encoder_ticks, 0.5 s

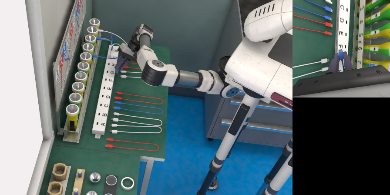R joints -49 107 100 111 107 97 -20, 756 81 874, 24 54 -81, 57 60 56, 15. Torso joints 561. Base. Camera 24 1297 2285, 28 -60 -75, -84 -53 12
1485,3261,3182,3312,3262,3151,1817,15,561,0,0,2048

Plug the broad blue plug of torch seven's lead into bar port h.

1473,3142,3124,3345,3519,3073,1183,0,561,0,0,2048
